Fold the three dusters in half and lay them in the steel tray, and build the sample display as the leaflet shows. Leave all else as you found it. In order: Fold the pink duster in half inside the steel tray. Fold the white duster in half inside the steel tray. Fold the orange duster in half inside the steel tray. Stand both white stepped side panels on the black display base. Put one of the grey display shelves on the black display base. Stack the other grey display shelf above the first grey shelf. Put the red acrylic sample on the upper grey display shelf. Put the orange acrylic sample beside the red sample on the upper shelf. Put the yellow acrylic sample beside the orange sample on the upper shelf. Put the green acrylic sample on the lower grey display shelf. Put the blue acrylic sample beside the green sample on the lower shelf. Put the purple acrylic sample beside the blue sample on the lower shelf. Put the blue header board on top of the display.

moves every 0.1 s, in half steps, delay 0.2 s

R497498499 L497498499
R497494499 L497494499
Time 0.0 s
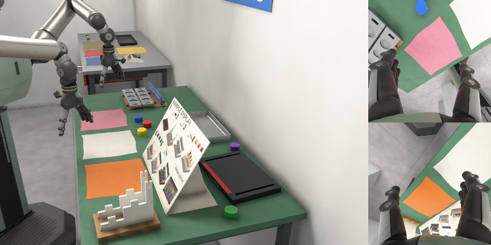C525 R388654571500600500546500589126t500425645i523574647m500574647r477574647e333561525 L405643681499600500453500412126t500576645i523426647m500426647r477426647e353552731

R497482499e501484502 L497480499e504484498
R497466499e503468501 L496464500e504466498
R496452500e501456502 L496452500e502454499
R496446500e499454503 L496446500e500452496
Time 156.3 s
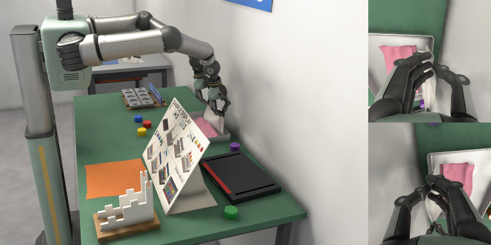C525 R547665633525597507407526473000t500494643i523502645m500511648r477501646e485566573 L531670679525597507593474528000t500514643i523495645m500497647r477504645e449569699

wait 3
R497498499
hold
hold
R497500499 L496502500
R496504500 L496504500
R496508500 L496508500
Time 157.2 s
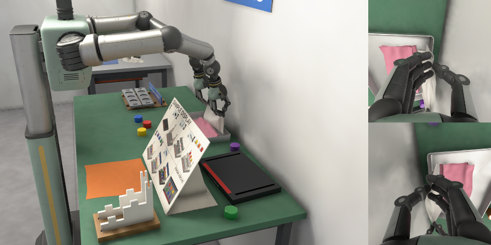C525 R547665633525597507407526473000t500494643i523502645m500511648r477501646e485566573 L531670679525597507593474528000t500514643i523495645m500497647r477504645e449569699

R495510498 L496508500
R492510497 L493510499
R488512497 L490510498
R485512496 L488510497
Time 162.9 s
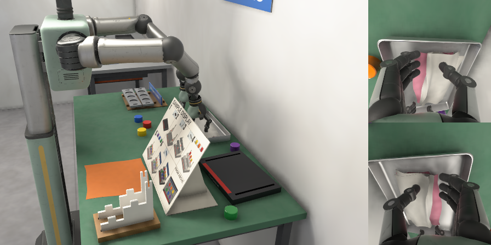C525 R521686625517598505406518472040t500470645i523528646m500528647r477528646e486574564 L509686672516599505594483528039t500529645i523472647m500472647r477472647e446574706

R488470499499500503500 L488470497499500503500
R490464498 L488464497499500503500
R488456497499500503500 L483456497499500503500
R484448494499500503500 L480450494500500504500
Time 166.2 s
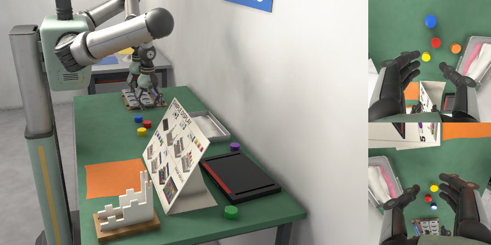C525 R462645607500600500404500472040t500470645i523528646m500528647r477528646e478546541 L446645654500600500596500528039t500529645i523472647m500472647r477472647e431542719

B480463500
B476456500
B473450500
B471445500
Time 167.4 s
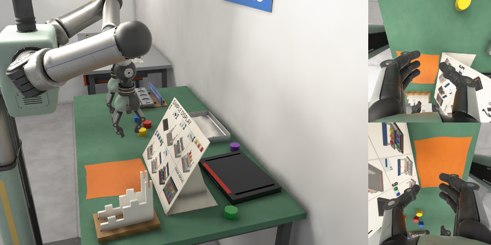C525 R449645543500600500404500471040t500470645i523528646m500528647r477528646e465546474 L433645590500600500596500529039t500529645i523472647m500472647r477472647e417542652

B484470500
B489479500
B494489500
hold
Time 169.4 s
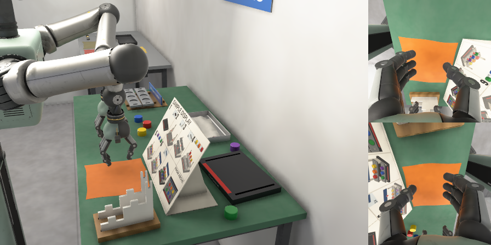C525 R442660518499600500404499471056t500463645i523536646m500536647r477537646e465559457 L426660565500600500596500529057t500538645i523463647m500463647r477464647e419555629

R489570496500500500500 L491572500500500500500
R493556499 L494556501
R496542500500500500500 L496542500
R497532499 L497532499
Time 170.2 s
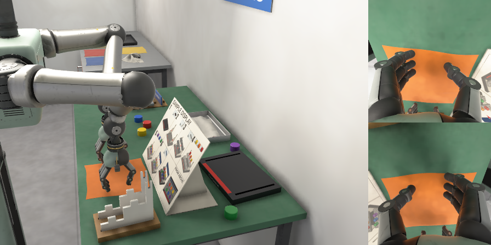C525 R440688517498600499404498472060t500460645i523538646m500538647r477538646e468577462 L424688565499600500596501529060t500540645i523462647m500462647r477462647e424574626

R498512501 L498514501
R498508501 L498510501
R498506501 L498506501
R497506499 L497506499
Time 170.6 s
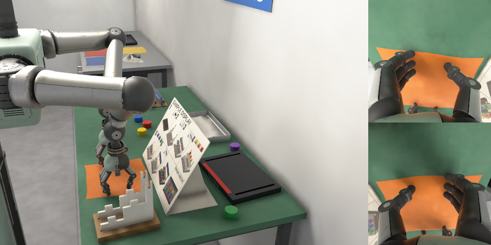C525 R440692517498600499404498472060t500460645i523538646m500538647r477538646e468580463 L424692565499600500596501529060t500540645i523462647m500462647r477462647e424577625

R497506499 L497506499
R497504499 L497504499
Lm500499500
Lr500499500
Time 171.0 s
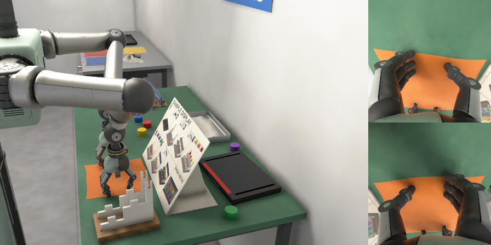C525 R440693517498600500404498472059t500460645i523538646m500538647r477538646e468581463 L424694565499600500596501529060t500540645i523462647m500462647r477462647e425578625

hold
Rm500501500 L498504501500500500500
Li500499500
Rt500502501i500498500m500498500r500498500 Lt500498500i500502500m500501500r500502500
Rt500505500i500495500m500495500r500495500 Lt500495500i500505500m500505500r500505500
R497504499499500503500t500509500i500492500m500491500r500491500 Lt500491500i500509500m500509500r500509500
R497504499t500512500i500489500m500489500r500489500 L498502501499500503500t500488500i500512500m500512500r500512500
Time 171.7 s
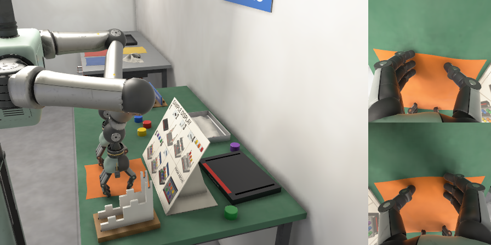C525 R440693517499600500404499472059t500460645i523537646m500537647r477537646e468581463 L424694565499600499596502529060t500540645i523462646m500462647r477462647e424579625

Rt500500501i500488500m500488500r500488500 Lt500501500i500512500m500512500r500512500
Rt500499500i500488500m500488500r500488500 L496504500t500502500i500511500m500511500r500511500
R493504499498500505500i500488500m500488500r500488500 Li500511500m500511500r500511500
Rt500502500i500499500m500498500r500499500 Li500512500m500512500r500511500
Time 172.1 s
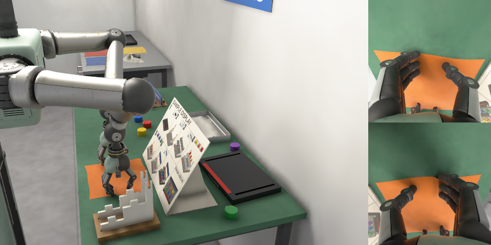C525 R441693518499600500404499472047t500463645i523527647m500528647r477527647e468581463 L425694565498600499596502529046t500536645i523472647m500472647r477472647e424578626

R497504499t500513499i500498499m500497499r500498499 L500504500499500503500t500493499i500502499m500501499r500501499
Rt500523495i500495497m500494497r500494497 Lt500482497i500506498m500504498r500504498
Rt500529492i500490496m500490496r500490496 Lt500472493i500511495m500507496r500507496
Rt500526493i500491497m500490497r500490497 L495504498499502503500t500473493i500511496m500509496r500509496
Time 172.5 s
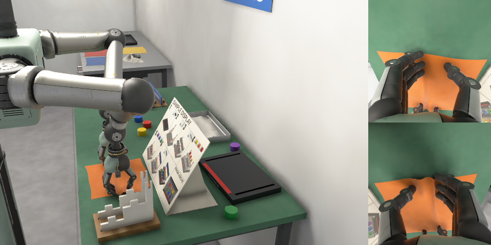C525 R440693518498600500404498472039t500463645i523519646m500520646r477519646e468581463 L424694565497600499596503529038t500538645i523479647m500482646r477483646e424578626

R495502498499500503500t500517495i500491498m500491498r500491498 L493502499t500479494i500510497m500509497r500509497
R497498499499500503500t500510498i500492499m500492499r500492499 L496498500499500503500t500487497i500508499m500508499r500508499
Rt500507498i500493499m500493499r500493499 Li500507499m500507499r500507499
Rt500506499i500493500m500493499r500494500 Lt500494499i500506499m500506499r500507499
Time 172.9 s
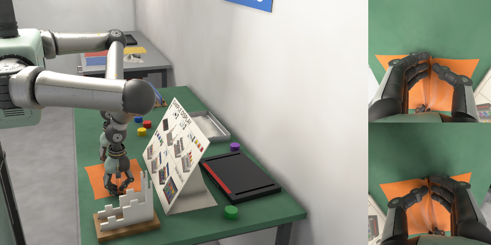C525 R440694517497600499404496472003t500488639i523510643m500510643r477509643e468581463 L424694565496600499596504528005t500514639i523490643m500490643r477491643e424579626

R498500501499500503500t500507498i500494499m500492498r500494499 Lt500511507i500493504m500493504r500492504
Rt500506499i500496500m500491498r500496500 Lt500508507
Rt500504500m500492498 Lt500509506i500493504m500495503r500493504
Rt500501501i500500502m500493499r500500502 L500500500498500501500t500497500i500502500m500501500r500503500
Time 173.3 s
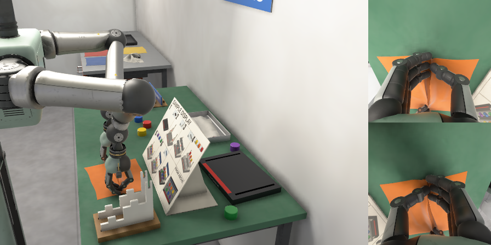C525 R440694517495600498404494472000t500493639i523501642m500507645r477501642e468581462 L424694565495600499596505528002t500511641i523493644m500492645r477494644e424579626

Rt500498502i500502502m500495499r500501502 L500502500t500490495i500509497m500507497r500509497
Rt500496502i500502502m500496499r500502502 Lt500492497i500507498m500506498r500507498
Rt500496503i500502502m500496500 Lt500498499i500503499m500503499r500503499
Rt500495503m500497500r500502502 Lt500502502i500499501m500501501r500499501
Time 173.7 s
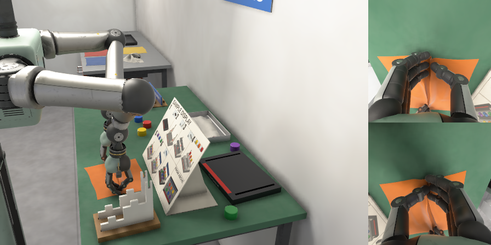C525 R440693517495600498404494472000t500492641i523501644m500506646r477501644e468581463 L424694565495600498596506528000t500509641i523494645m500492645r477495645e424579626

Rt500498502m500496500r500501501 Lm500502500r500499501
Rt500501500i500499500m500496499r500499500 Lt500501501i500499501
hold
Ri500498500m500496499 Li500501500m500502500r500501500
hold
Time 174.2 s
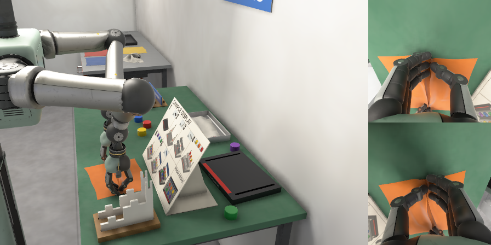C525 R440693517494600498404494472000t500488643i523503646m500505646r477502646e468581462 L424694565495600498596506528000t500510642i523494645m500493645r477495645e424579626

hold
Rt500502500r500499500
L500500500t500501501i500499501m500501500r500499501
L498498501502500499500t500509502i500490502m500492501r500490502
Rm500495499 L497496499t500518502i500484501m500484501r500480501
Ri500499500r500499500 L495492498501500497500t500520502i500479501r500483501
L495488498t500518501i500484500m500483500r500484500
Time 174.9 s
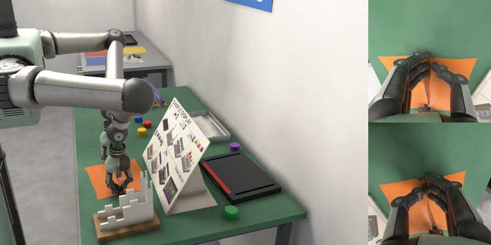C525 R440693517494600498404494472000t500489643i523501646m500505647r477501645e468581462 L424694565495600498596505528005t500513643i523491646m500490646r477491646e424579626

L493490499t500510500i500489500m500489500r500489500
Rt500503499 L493492499501500497500t500504500i500494500
L492496497
Rm500494498 L491498495501500497500
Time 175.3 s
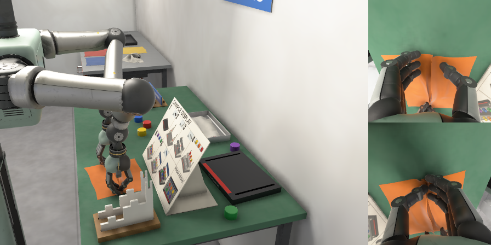C525 R440693517494600498404494472000t500488643i523500646m500505647r477500645e468581462 L423692565496600499596504528041t500531645i523472647m500472647r477473647e424578626

L490498498501500497500e504496494
L490500498501500497500e506496493
L492500497
L494502496499500498500
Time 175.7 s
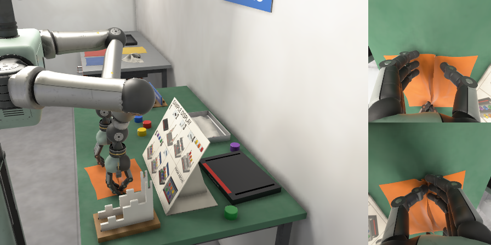C525 R440693517494600498404494472000t500489643i523500646m500505647r477500645e468581462 L421692564499600500596502528043t500532645i523470647m500470647r477470647e425577625

L496506500
L498508501
L500508500
L497508499
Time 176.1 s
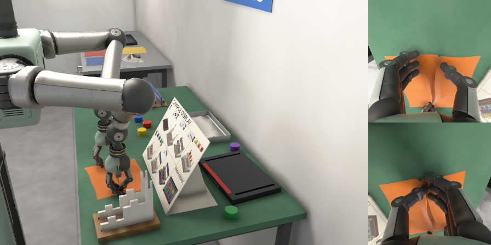C525 R440693517494600498404494472000t500488643i523500646m500505647r477500645e468581462 L420693564500600499596501528043t500532645i523470647m500470647r477470647e425578624

L497506499
L497504499
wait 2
L500504500t500497500i500503500m500503500r500503500
L503504501t500494500i500507500m500506500r500506500
L505504502501500502500t500490500i500510500m500510500r500510500
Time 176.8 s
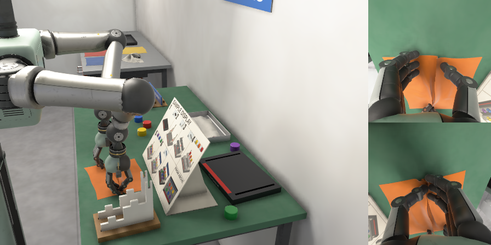C525 R440693517494600498404494472000t500488643i523500646m500505647r477500645e468581462 L421694564499600499596501528043t500532645i523471647m500471646r477471646e425579624

L505504502t500488500i500512500m500512500r500511500
L505504502t500488500i500511500m500512500r500511500
L503506501t500501500i500505500m500505500r500505500
L501506502499500503500i500505500m500505500r500505500
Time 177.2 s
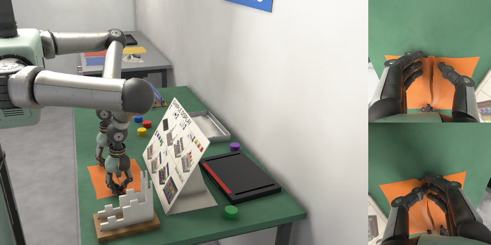C525 R440693517494600498404494472000t500489643i523500646m500505647r477500645e468581462 L422694564499600500596501528029t500526645i523480647m500479647r477481647e425578624

L501506502497500503500t500494498i500502499m500503499r500502499
L505506502t500485496i500506498m500507498r500506498
L508504503499500503500t500477492i500510496m500511496r500509496
L505504502t500478491i500510496m500513496r500509496
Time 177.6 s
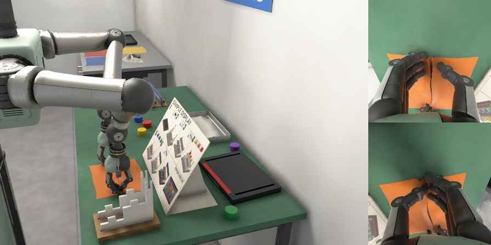C525 R440693517495600498404494472000t500488643i523500646m500505647r477500645e468581462 L423694565498600499596502528023t500523644i523486646m500482647r477486646e425578625

L505502502t500484493i500509497m500511496r500508497
Lt500492497m500508498
L500500500t500495498i500502500m500507498r500503500
Lt500497500i500499501m500507499r500501501
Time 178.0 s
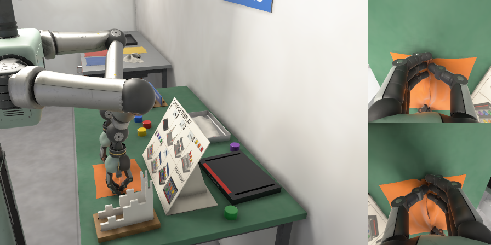C525 R440693517494600498404494472000t500488643i523500646m500505647r477500645e468581462 L424694565497600499596503528000t500506639i523495643m500489644r477494643e425579625

Lt500500501i500498502m500506499r500499502
Lt500502502i500497502m500504500r500498502
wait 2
Lt500501501i500499501
hold
Lt500501501
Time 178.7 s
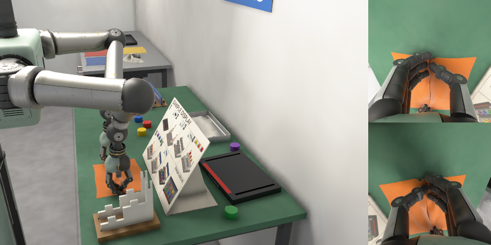C525 R440693517494600498404494472000t500488643i523500646m500505647r477500645e468581462 L424694565497600499596503528001t500508642i523494645m500490646r477494645e424578625

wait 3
R500502500 L500500500
R500498500 L500498500
R500494500501500497500 L500494500
R497490499 L498488501
R497484499501500497500 L496484500501500497500
R498482501500500496500i500499500r500499500 L497482499i500501500m500502500
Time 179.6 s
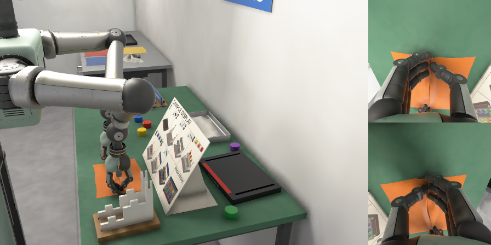C525 R440693517495600499404495472000t500488644i523500646m500505647r477500645e468581462 L425693565497600499596503528000t500509642i523494645m500491646r477494645e424578625

R496482502500500496500 L497482499501500497500
R496482502501500497500 L498480501
R498480501501500497500 L498480501m500502499r500501500
R498478501501500497500e500478504 L497478499501500497500t500499500
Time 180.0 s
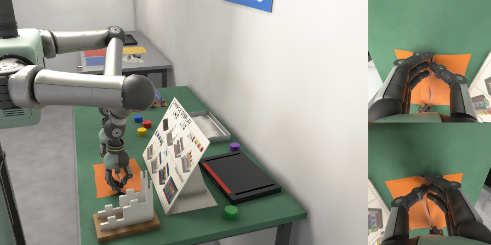C525 R440689517498600499404498472000t500488644i523500646m500505647r477499645e468578462 L424690565499600499596501528000t500509643i523495645m500491646r477494645e424576626

R498474501501500497500e500476504 L497474499
R496468500 L497468499
R498462501 L497462499m500503499
R498458501 L496458500
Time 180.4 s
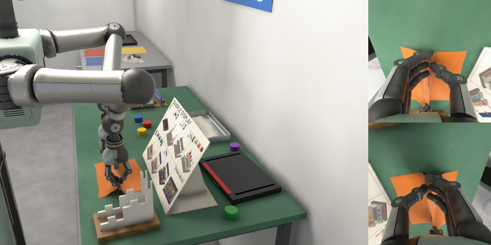C525 R440685518499600500404499472000t500488644i523499646m500505647r477499645e468574462 L424685565500600500596500528000t500509643i523495645m500491646r477495645e424572626

R498454501 L497452499e492462506
R498454501499500498500 L498452501e491460504
R498452501 L497452499e490462507
R498452501 L497452499e489464505
